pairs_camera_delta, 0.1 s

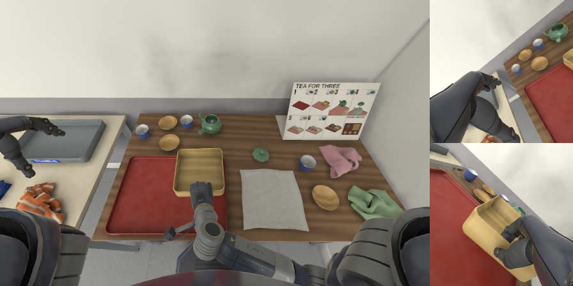R -68 199 632, -7 29 96, -22 -94 27, 0, tips 16 41 123, 21 54 125, 6 52 125, -12 50 121, -27 57 109. L -418 19 397, 0 58 81, 0 81 -58, 96, tips 15 12 123, 21 -106 124, 4 -106 125, -13 -107 122, -28 -104 102. Base. Head 0 54. Camera 730, 0 -58 -81

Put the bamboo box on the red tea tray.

R: position x=-7 y=+11 z=+11 rotation rx=+0.1 ry=-0.1 rz=+0.0 thumb thumb_x=-2 thumb_y=+34 thumb_z=-19 index index_x=-2 index_y=-25 index_z=-14 middle middle_x=-1 middle_y=-12 middle_z=-7 ring ring_x=+1 ring_y=-4 ring_z=-2 little little_x=+0 little_y=+1 little_z=+0 | L: position x=+0 y=+0 z=+0 | base forward=+0 left=+0 turn_left=+0.0
